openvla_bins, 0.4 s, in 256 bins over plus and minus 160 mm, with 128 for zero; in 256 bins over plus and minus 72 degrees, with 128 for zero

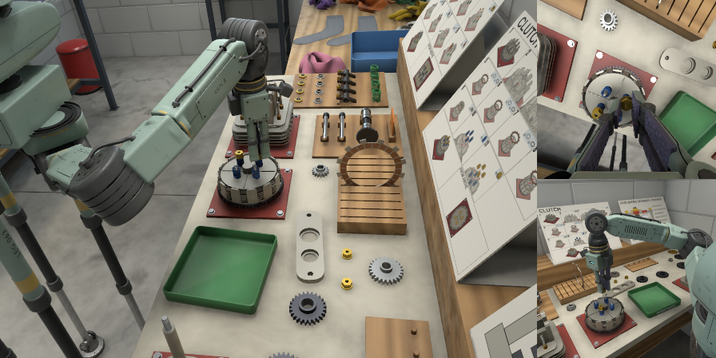R -23 -65 987, 9 79 61, 27 57 -77, 16. Base. Camera 691, -9 -79 -61

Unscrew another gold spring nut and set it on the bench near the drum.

163 131 141 135 191 177 1 128 128 128
